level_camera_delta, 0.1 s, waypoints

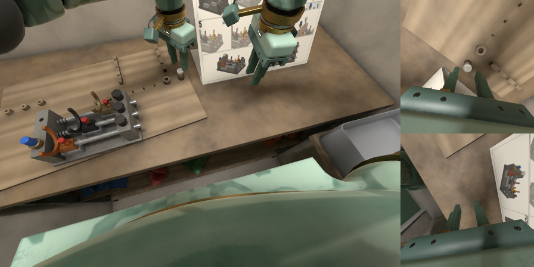R 138 286 295, -1 100 0, -15 0 99, 30. L -68 338 400, 1 100 0, -75 0 67, 38. Base. Camera 1253, 0 91 41, 100 0 0

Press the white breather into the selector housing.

R500500500501500501501 L499499500500502500500 B500500500
